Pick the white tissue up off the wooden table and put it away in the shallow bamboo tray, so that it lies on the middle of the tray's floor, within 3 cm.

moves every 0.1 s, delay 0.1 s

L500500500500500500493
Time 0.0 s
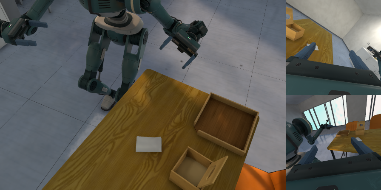C551 R401637446599507491491501400110e349674515 L532654430441507420424462553110e543689534

L499504496501499499500
L496510491502498497488
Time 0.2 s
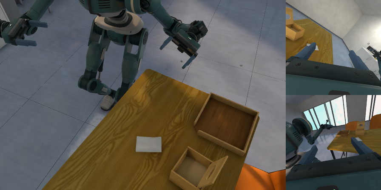C551 R401637446599507491491501400110e349674515 L532654430441507420424462553104e543689534

L493517483504497495500
L490522475505495494493
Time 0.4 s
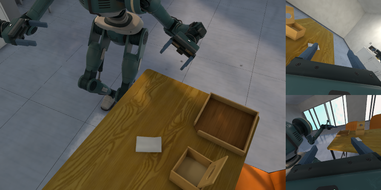C551 R401637446599507491491501400110e349674515 L531657427442510419422463551096e544689534

L488526467506493492500
L485526461507492491493
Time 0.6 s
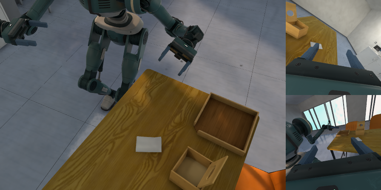C551 R401637446599507491491501400110e349674515 L529662421446516417419465546089e545688532

L483525458508492490500
L483523456508492490493e513498460
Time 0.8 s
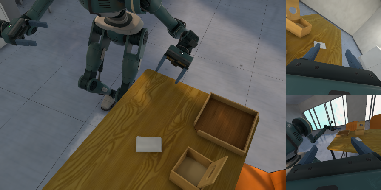C551 R401637446599507491491501400110e349674515 L526667413452524416414468540082e549687528

L484522456508491490500e506502454
L484522456508491490493
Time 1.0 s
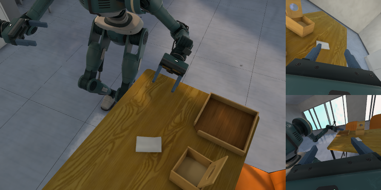C551 R401637446599508491491501400110e349674515 L522672403459532415410472533075e552687520

L484522457508492490500
L485523456508492490493
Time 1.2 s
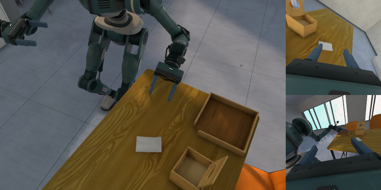C551 R401637446599508491491501400110e349674515 L519677394466540415406477526068e552687510

L486525457508491490500
L486527458508491490493
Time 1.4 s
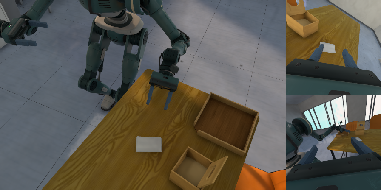C551 R401637446599508491491501400110e349674515 L516682385474547416404482520061e551688499

L488530461508491490500
L490534464508491490500
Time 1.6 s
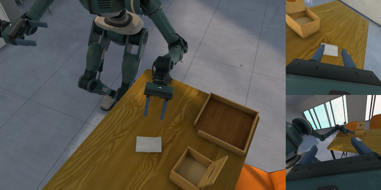C551 R401637446599508491491501400110e349674515 L512688376483553417402488513054e547688489

L492536471508492491500
L494536479507494493500e482500479
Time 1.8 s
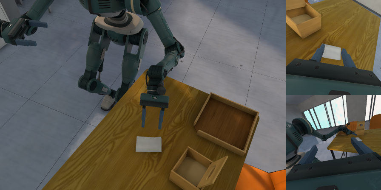C551 R401637446599508491491501400110e349674515 L510695369492559420400495506054e542688481

L498531487504496495500e496495487
L500524492e505493494
